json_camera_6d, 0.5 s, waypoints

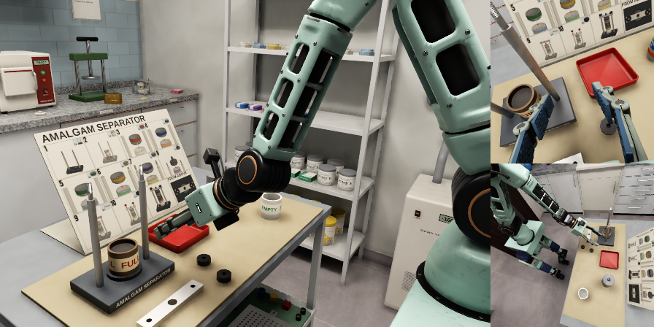R -142 128 778, -61 41 68, 65 -23 72, 68. Base. Camera 502, 4 -94 -33
{"arm": {"position": [-0.142, 0.128, 0.778], "rotation": [-0.455, -0.882, 0.126, 0.651, -0.233, 0.723], "gripper": 0.068}, "base": [0.000, 0.000, 0.000]}

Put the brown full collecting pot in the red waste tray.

{"arm": {"position": [-0.177, 0.137, 0.685], "rotation": [-0.502, -0.862, 0.073, 0.554, -0.256, 0.792], "gripper": 0.068}, "base": [0.000, 0.000, 0.000]}
